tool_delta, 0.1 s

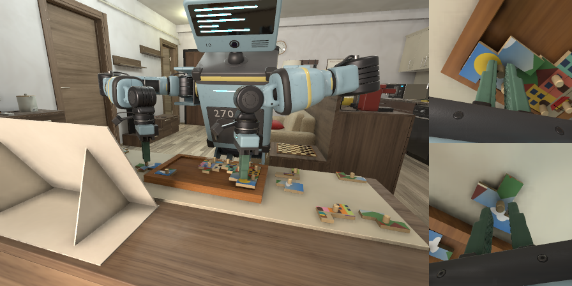R -239 244 691, -1 100 0, -45 0 89, 21. L 86 236 544, 0 100 0, -7 0 100, 11. Base. Camera 296, 0 26 96, 100 -2 0

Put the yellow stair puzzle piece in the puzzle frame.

R500499502 L500500501500500500489 B500500500
